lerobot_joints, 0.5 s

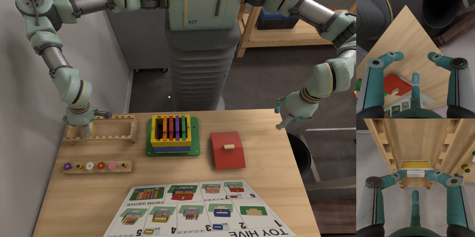R joints 110 61 -125 98 -132 102 -144, 476 -493 90, 0 -38 -93, 86 -47 19, 54, tips 0 -35 147, 30 17 146, -30 17 146. L joints 79 52 -74 104 -137 122 87, 487 288 104, 0 0 -100, 21 98 0, 59, tips 0 38 146, 33 -19 147, -33 -19 147. Torso joints 318. Base. Camera 781 -106 705, -46 -1 -89, 3 100 -3
{"right_j1.pos": 110.4, "right_j2.pos": 60.7, "right_j3.pos": -125.5, "right_j4.pos": 98.0, "right_j5.pos": -132.3, "right_j6.pos": 101.5, "right_j7.pos": -144.3, "right_grip.pos": 38, "right_thumb_x.pos": 0.0, "right_thumb_y.pos": -35.3, "right_thumb_z.pos": 146.5, "right_index_x.pos": 30.0, "right_index_y.pos": 17.3, "right_index_z.pos": 146.3, "right_middle_x.pos": -30.2, "right_middle_y.pos": 17.1, "right_middle_z.pos": 146.4, "left_j1.pos": 79.0, "left_j2.pos": 51.5, "left_j3.pos": -74.1, "left_j4.pos": 104.1, "left_j5.pos": -136.9, "left_j6.pos": 121.7, "left_j7.pos": 87.2, "left_grip.pos": 42, "left_thumb_x.pos": 0.0, "left_thumb_y.pos": 37.8, "left_thumb_z.pos": 146.2, "left_index_x.pos": 32.5, "left_index_y.pos": -18.9, "left_index_z.pos": 146.7, "left_middle_x.pos": -32.8, "left_middle_y.pos": -18.8, "left_middle_z.pos": 146.5, "t1.pos": 318.5, "forward.pos": 0.0, "left.pos": 0.0, "turn_left.pos": 0.0}

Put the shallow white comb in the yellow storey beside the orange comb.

{"right_j1.pos": 109.8, "right_j2.pos": 60.7, "right_j3.pos": -125.4, "right_j4.pos": 97.9, "right_j5.pos": -132.3, "right_j6.pos": 100.9, "right_j7.pos": -143.9, "right_grip.pos": 22, "right_thumb_x.pos": 0.0, "right_thumb_y.pos": -23.1, "right_thumb_z.pos": 146.4, "right_index_x.pos": 20.0, "right_index_y.pos": 11.3, "right_index_z.pos": 146.3, "right_middle_x.pos": -20.2, "right_middle_y.pos": 11.1, "right_middle_z.pos": 146.4, "left_j1.pos": 79.1, "left_j2.pos": 51.5, "left_j3.pos": -74.1, "left_j4.pos": 104.0, "left_j5.pos": -136.9, "left_j6.pos": 121.7, "left_j7.pos": 87.2, "left_grip.pos": 42, "left_thumb_x.pos": 0.0, "left_thumb_y.pos": 38.1, "left_thumb_z.pos": 146.3, "left_index_x.pos": 33.0, "left_index_y.pos": -19.2, "left_index_z.pos": 146.5, "left_middle_x.pos": -32.8, "left_middle_y.pos": -19.0, "left_middle_z.pos": 146.3, "t1.pos": 318.5, "forward.pos": 0.1, "left.pos": -0.2, "turn_left.pos": 0.0}
